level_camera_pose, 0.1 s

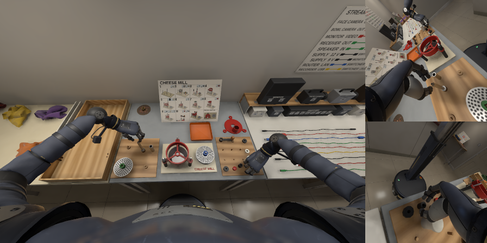R 382 732 196, 0 100 1, -76 0 -65, 25, tips 15 27 124, 24 67 125, 6 66 126, -10 40 66, -21 39 59. L -251 608 318, 0 100 0, -100 0 -4, 22, tips 15 -29 124, 23 -65 126, 6 -65 126, -10 -40 66, -22 -39 60. Base. Head 0 54. Camera 1624, 0 81 58, 100 0 0
R596683299500600501424500435025t500500500i500500500m500500500r500500500l500500500 L437652329500600500400500496022t500500500i500500500m500500500r500500500l500500500 B500500500 E500500

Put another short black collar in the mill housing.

R595686299500600501424500435018t500504500i500496500m500494499l500500499 Li501500500l500500501
